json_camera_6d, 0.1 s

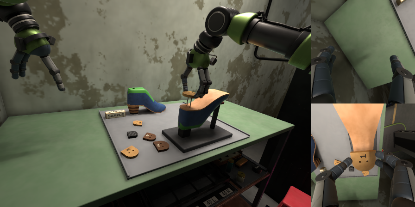R 136 -46 547, -9 94 33, 50 33 -80, 53, tips 0 -35 145, 12 36 146, -12 36 146. L -374 -76 470, -23 83 50, 96 29 -4, 126, tips 0 75 145, 12 -74 147, -12 -74 147. Base. Camera 342, 9 -94 -33
{"right": {"position": [0.136, -0.046, 0.547], "rotation": [0.863, -0.090, 0.497, 0.497, 0.326, -0.804], "gripper": 0.053, "thumb": [0.000, -0.035, 0.145], "index": [0.012, 0.036, 0.146], "middle": [-0.012, 0.036, 0.146]}, "left": {"position": [-0.374, -0.076, 0.470], "rotation": [0.176, -0.474, 0.863, 0.957, 0.289, -0.037], "gripper": 0.126, "thumb": [0.000, 0.075, 0.145], "index": [0.012, -0.074, 0.147], "middle": [-0.012, -0.074, 0.147]}, "base": [0.000, 0.000, 0.000]}

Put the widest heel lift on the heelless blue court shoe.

{"right": {"position": [0.136, -0.044, 0.548], "rotation": [0.863, -0.090, 0.497, 0.497, 0.327, -0.804], "gripper": 0.038, "thumb": [0.000, -0.027, 0.143], "index": [0.012, 0.028, 0.145], "middle": [-0.012, 0.029, 0.145]}, "left": {"position": [-0.374, -0.076, 0.470], "rotation": [0.176, -0.475, 0.862, 0.957, 0.288, -0.037], "gripper": 0.126, "thumb": [0.000, 0.075, 0.145], "index": [0.012, -0.074, 0.147], "middle": [-0.012, -0.074, 0.147]}, "base": [0.000, 0.000, 0.000]}
